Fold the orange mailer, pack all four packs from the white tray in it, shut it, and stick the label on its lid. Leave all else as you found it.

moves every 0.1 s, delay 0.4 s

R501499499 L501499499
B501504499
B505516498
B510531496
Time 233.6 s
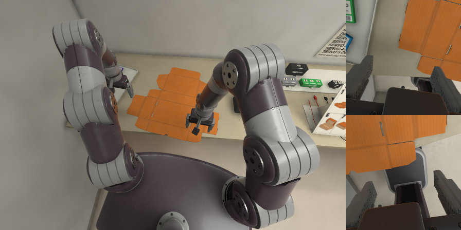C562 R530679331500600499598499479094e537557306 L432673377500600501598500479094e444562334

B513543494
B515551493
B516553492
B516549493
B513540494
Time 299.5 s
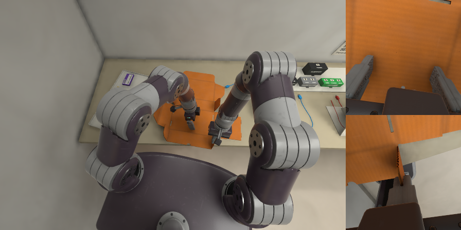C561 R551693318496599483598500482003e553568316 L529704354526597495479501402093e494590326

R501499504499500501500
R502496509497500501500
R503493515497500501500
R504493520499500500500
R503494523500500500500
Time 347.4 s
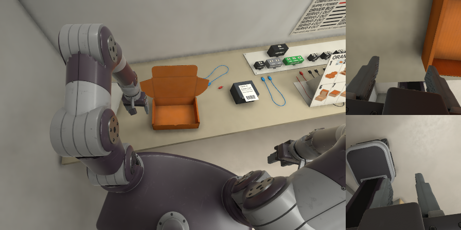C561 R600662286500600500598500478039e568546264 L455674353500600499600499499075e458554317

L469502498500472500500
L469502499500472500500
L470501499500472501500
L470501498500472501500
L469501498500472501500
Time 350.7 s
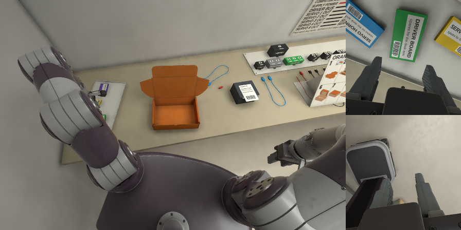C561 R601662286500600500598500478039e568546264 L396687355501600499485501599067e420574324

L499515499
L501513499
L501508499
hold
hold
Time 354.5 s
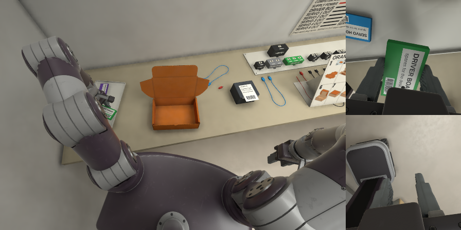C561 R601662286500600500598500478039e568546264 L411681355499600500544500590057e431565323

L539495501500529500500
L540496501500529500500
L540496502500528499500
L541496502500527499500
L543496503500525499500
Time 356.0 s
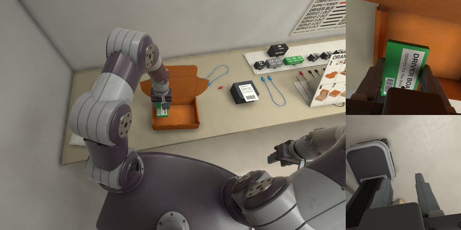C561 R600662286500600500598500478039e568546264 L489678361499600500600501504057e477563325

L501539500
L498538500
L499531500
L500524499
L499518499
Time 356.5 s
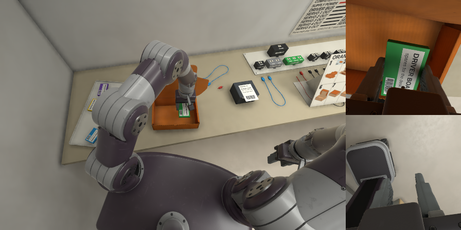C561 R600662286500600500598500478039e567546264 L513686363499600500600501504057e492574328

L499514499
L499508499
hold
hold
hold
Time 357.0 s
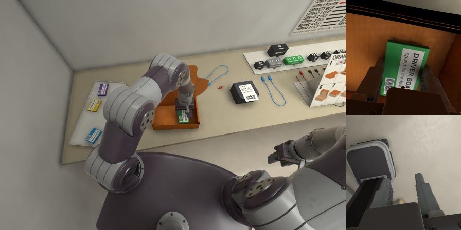C561 R600662286500600500598500478039e568546264 L514702363500600500600500504057e495586332

hold
L498500499
L498501499
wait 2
L498501499500500500514
hold
L499500500
hold
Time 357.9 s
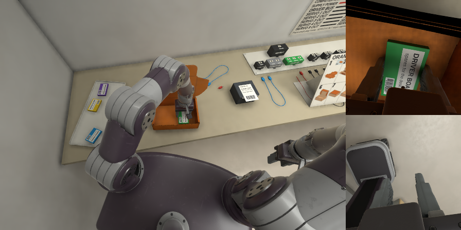C561 R600662286500600500598500478039e568546264 L513704364500600500600500504057e495588333

L499486500
L499463499
L499445499
L499440499
L483453499
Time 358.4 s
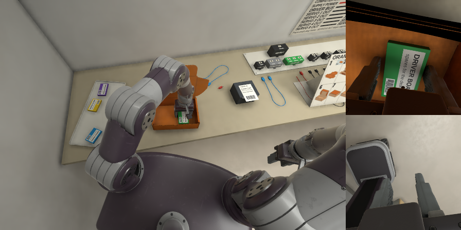C561 R600662286500600500598500478039e568546264 L513704364500600500600500504071e495588332

L457476500
L437492500
L430497499
L430496499
L431496498
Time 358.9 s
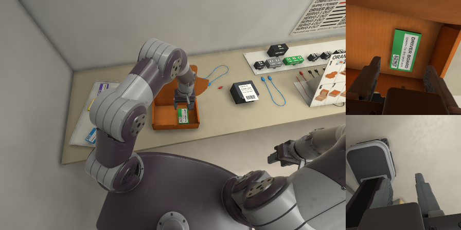C561 R600662286500600500598500478039e568546264 L511681364500600501600500504071e489569326

L431497499
L431497499
L431497501501500501500
L432498506502500501500
L434500514504500501500
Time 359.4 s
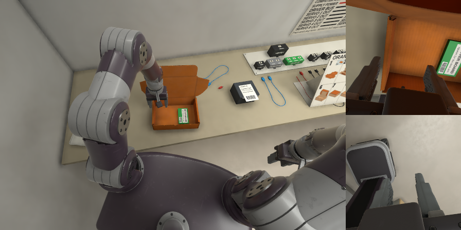C561 R600662286500600500598500478039e568546264 L476678363501600501600499504071e469562327

L437502525506500502500
L438503531508500502500
L438504533509500502500
L437503533509500502500
L438503533509500501500
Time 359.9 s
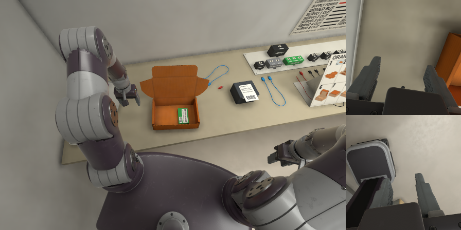C561 R600662286500600500598500478039e568546264 L440677366501600503600498504071e448562327

L438503533510500501500
L438503533510500502500
L452501525508500502500
L476500512
hold
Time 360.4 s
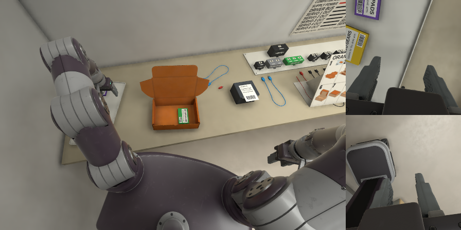C561 R601662286500600500598500478039e568546264 L408679384500598517600499504071e430573331

hold
hold
hold
hold
L501498500
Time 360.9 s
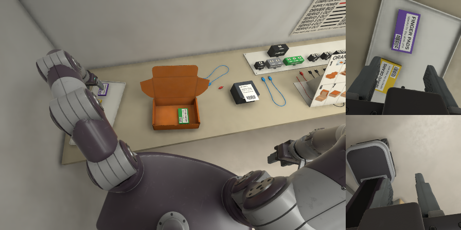C562 R601662286500600500598500478039e569546264 L389681394499596527600500503071e420583332

hold
hold
hold
L499509508501500500494
L498519518501501500500
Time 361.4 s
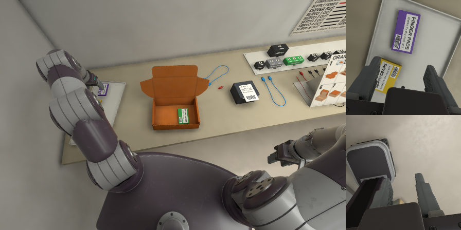C561 R601662286500600500598500478039e568546264 L389680394499596527600500504071e420583332

L499524523500502500500
L499524523
L498523523501501500500
L498522521501501500500
L500520513501501500500
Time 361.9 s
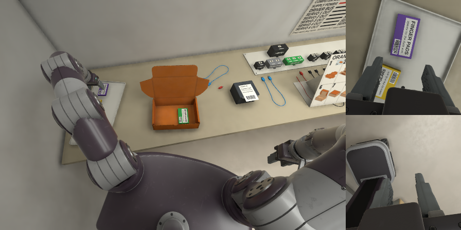C561 R601662286500600500598500478039e568546264 L388684398499596528600500503065e419589335

L501518504
L500516500
L500514499
L501508499
hold
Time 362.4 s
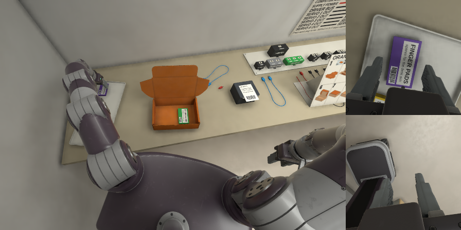C562 R601662286500600500598500478039e568546264 L387697408500596527600499501065e419610340

hold
hold
L500499499
L500499499500500500460
L500499499500500500460
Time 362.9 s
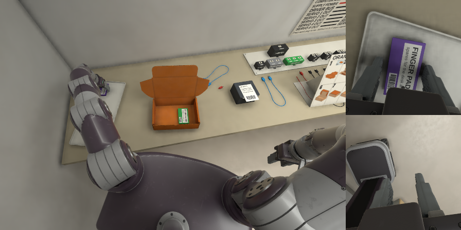C562 R601662286500600500598500478039e568546264 L387703409500596528600500501065e419616340

L501499499500500500460
L501499499500500500490
L501499499500500500490
L500499499500500500490
hold
hold
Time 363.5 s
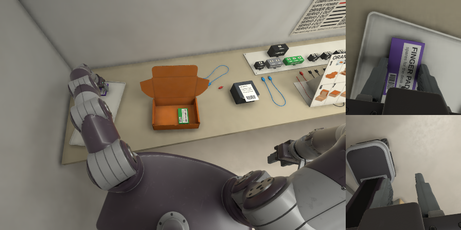C561 R601662286500600500598500478039e568546264 L387703409500596528600500501048e419616340

L501496499
L501483499
L500467499
L500453499
L501450499
L501467499
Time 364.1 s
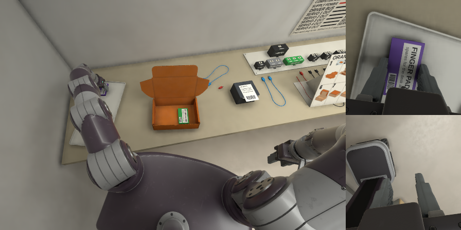C562 R601662286500600500598500478039e568546264 L387702409500596528600500501048e419616340

L501487499
L500498499
hold
L504498496
L523496481497500500500
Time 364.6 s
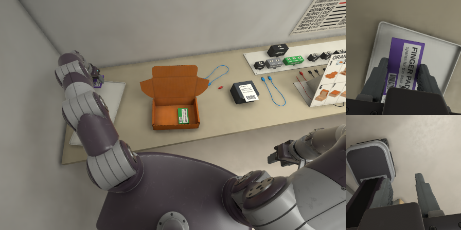C561 R600662286500600500598500478039e568546264 L387683409500596528600500501048e419599339

L544493465494499500500
L555491456492499500500
L557491454491499500500
L556492454491500500500
L555493455491499499500
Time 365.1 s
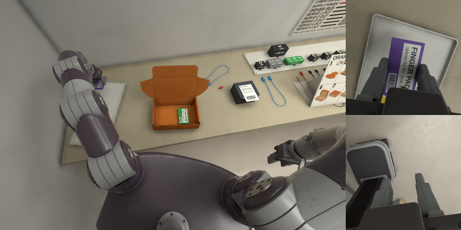C562 R601662285500600500598500478039e569546263 L394683404500597526600500501048e422594338

L555493455491499499500
L555493455491499499500
L556493455491499499500
L556494459493499499500
Re500499500 L561497472500500499500e535489484
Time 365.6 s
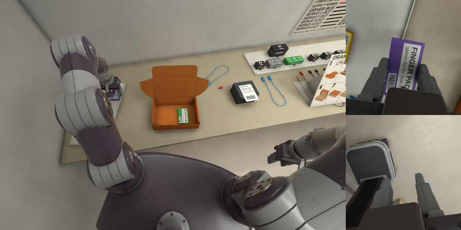C561 R601662286500600500598500478039e568546264 L423679381499599512600501503048e437571332

L565501486507500499500
L568503493511500500500
L568503495512500500500
L569503495513501499500
L565506495512501498500
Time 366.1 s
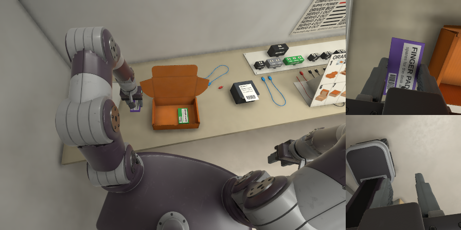C561 R600661286500600500598500478039e568546264 L454677363499600506600501504048e455560325

L541523495508501498500
L514541497
L501547500
L499541501
Re500499500 L499531500e502528505
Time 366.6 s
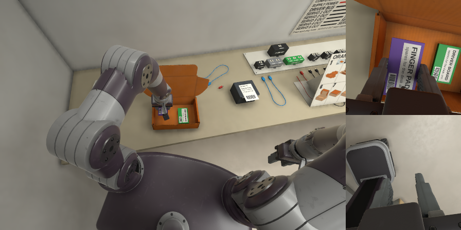C561 R600661286500600500598500478039e568546264 L488680361498596527600501504048e474564313

L500521499
L500510499
hold
L499499500
hold
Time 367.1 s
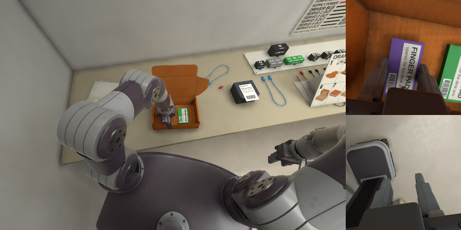C561 R600661286500600500598500478039e568545264 L490701361499596527600500504048e478583315

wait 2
L499500499500499500515
hold
L500499499500500500500
L500499500
L500487500
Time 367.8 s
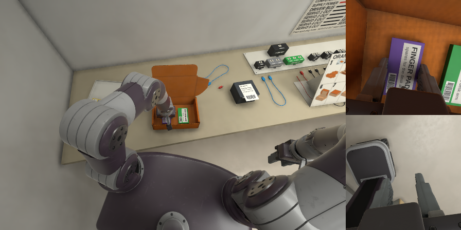C561 R600661286500600500598500478039e568545264 L490702361499596528600500504048e478586315

L499465500
L500449500
L500445499
Re499500500 L486456500497500500500e494453509
L462476502492500500500
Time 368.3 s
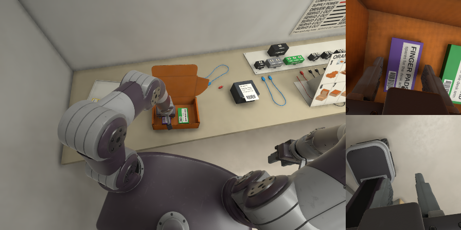C561 R600661286500600500598500478039e568545264 L490699360499596528600500504063e478584315

Re499500500 L444491505489500500500e474474543
Re499501500 L437497505488500500500e464485539
L436496504488500500500
L436495504489500500500
L436496503491501500500
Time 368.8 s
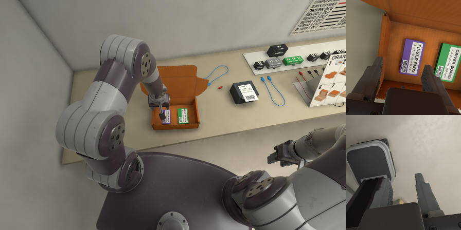C561 R600663286500600500598500478039e568547265 L479679361499598522600500504063e473561319

L435499503493503500500
L435501504496505501500
L435502504499506501500
L435503505500506501500
L436503504500507502500
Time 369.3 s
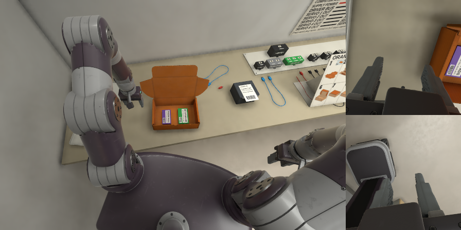C561 R600662286500600500598500478039e568546264 L446677363501600503600499503063e453558330

L436503504500507502500
L435503504501507501500
L435503505501507501500
L435503504500507501500
L450502503500506502500
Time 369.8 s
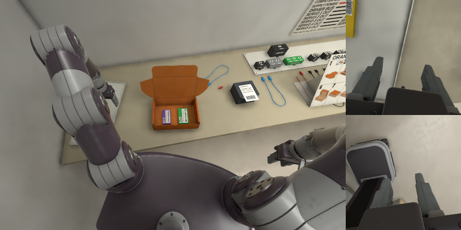C561 R601662286500600500598500478039e568546264 L412679366501600500600499491063e432564330

L475501501
hold
L500498499
hold
hold
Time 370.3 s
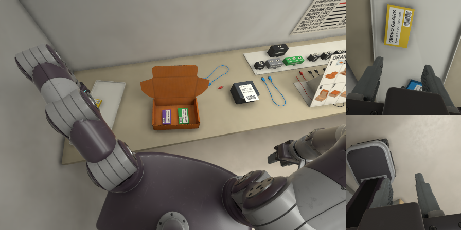C561 R601662286500600500598500478039e569546264 L383680368501600500598499480063e415575329

L500510507500500500506
L499520514500499500500
L499525517
L499525518501499500500
L500525518
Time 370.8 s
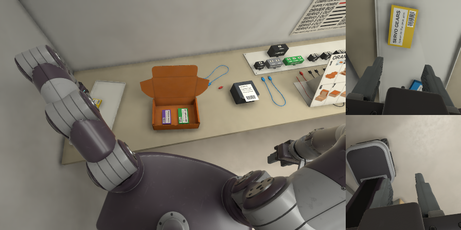C561 R601662286500600500598500478039e568546264 L382681368500600500598500480063e414576329

L500524516
L500521510
L500518503
L500515500
L501514499
